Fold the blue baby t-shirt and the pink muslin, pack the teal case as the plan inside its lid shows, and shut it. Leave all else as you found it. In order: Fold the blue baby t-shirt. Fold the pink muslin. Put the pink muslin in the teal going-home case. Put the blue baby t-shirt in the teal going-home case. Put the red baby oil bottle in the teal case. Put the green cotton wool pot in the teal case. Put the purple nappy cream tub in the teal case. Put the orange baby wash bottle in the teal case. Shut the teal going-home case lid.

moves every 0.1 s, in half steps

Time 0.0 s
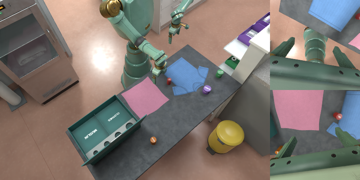C559 R527788445500600501560499580110e497759504 L563787537499600501440500420110e594729601

hold
R477498492500502500500
R443494478500504500500
R418490469499504498500
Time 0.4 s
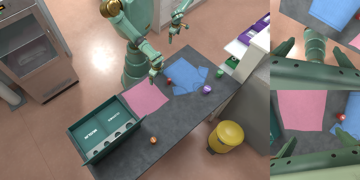C559 R520787442500600501562499579110e497759505 L563787537499600501440500420110e594729601

R413490467499504498500 L498498501
R413490467498506501500e517486493
R414490466498506501500e523480488
R415490468498506501500e524476479
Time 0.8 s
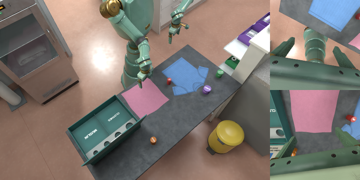C559 R504785436502600500564499577110e500757504 L563787537499600501440500420110e595729601

R411490468e513480469
R410490466499504503500e510478461
R410490466500506500500e505478455
R413488467500506500500e504474448
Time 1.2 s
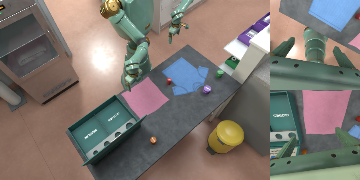C559 R483783429502600500567499574110e502752496 L563787537499600501440500420110e594729601

R413488467498506501500e499476446
R412490465498506501500e497472441
R414490466498506501500e487472438
R413490467498506501500e475480439
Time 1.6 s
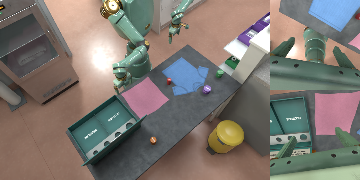C559 R465781421503600499570499571110e501746483 L563787537499600501440500420110e595729601

R414490466e462488440
R410490466498504501500e453492439
R413488467498506501500e448492444
R413488469498506501500
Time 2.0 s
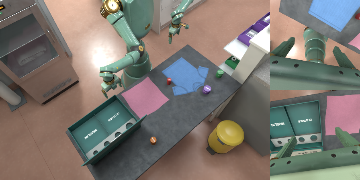C559 R447779414503600498573500569110e492744471 L563787537499600501440500420110e594729601

R413490467498506501500
R415492468500506500500
R413490467498506501500
R414490466497506499500
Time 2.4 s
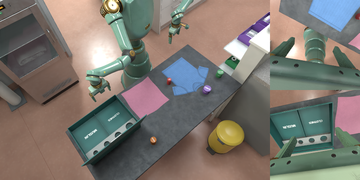C559 R431778408503600498575499566110e478741460 L563787537499600501440500420110e594729601

R413490467497506499500
R413490467
R413490469498504501500
R436492477498504501500
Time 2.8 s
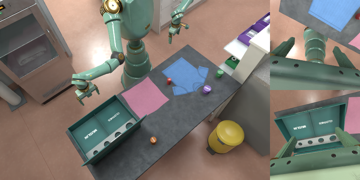C559 R411776401504600497578499563110e461738452 L563787537499600501440500420110e594729601

R469494489
hold
hold
hold
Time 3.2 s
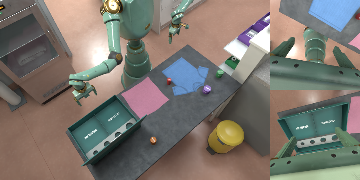C559 R409775400503600496578500563110e458737451 L563787537499600501440500420110e594729601

hold
R504498488488502492500
R510494476478502483500
R512490471474502480500
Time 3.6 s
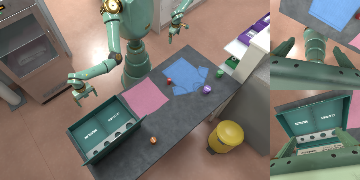C559 R410775397511598486579500562110e458736451 L563787537499600501440500420110e594729601

R512488471474502480500
R512488471472502479500
R512488471472502479500
R511488469472502479500e497496497
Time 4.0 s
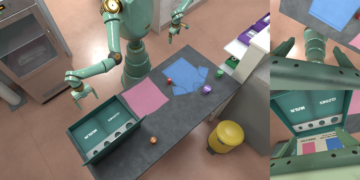C559 R413772390524591467580501561110e458735450 L563787537499600501440500420110e594729601

R512486471474502479500
R510486472474502480500
R512486471474502480500
R512488471472502479500
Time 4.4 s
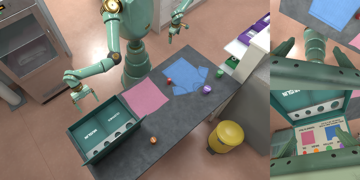C559 R415770385535581452580500560110e457733449 L563787537499600501440500420110e594729601

R511486474472502479500
R508484473473502481500
R509486475475502482500
R506490484484502487500
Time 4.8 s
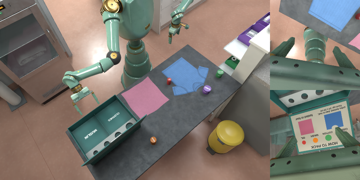C559 R417767378546562437581500558110e456730448 L563787537499600501440500420110e594729601

R502496495
R500498500
hold
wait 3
R502496499500498500500
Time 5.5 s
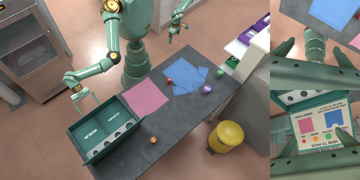C559 R418767378546561436581500558110e456730448 L563787537499600501440500420110e595729601

R503490497498496501500e500506504
R506486493497496503500e499506503
R509482490495494504500e499504503
R514476488493490505500e498502501
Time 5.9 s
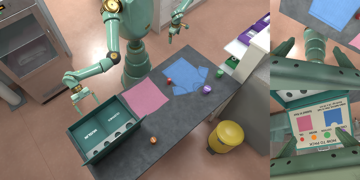C559 R419764377547561436579503561110e456730448 L563787537499600501440500420110e594729601

R518470486492486506500e496504502
R524466484492484506500e494504502
R531464481492482506500e494504502
R538462482490480506500e496506502
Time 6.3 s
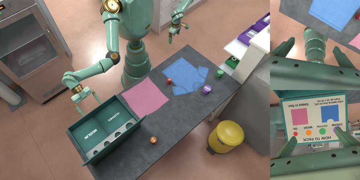C559 R425756372552560439570511570110e455731448 L563787537499600501440500420110e594729601

R546460485490476506500e494506502
R555460486490472508500e494506502
R563464489492470508500e494504502
R573470493494466507500e493508505
